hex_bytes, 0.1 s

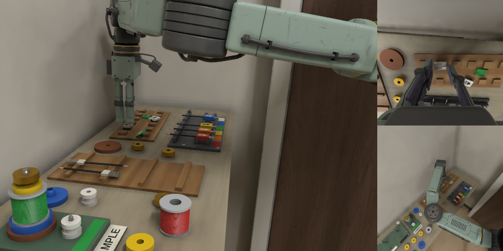R -147 227 792, 0 100 0, 9 0 100, 35. Base. Camera 276, 1 30 95, 100 -4 0

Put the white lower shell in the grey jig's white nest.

8017FF85B7FF7FD7C7B64800800800
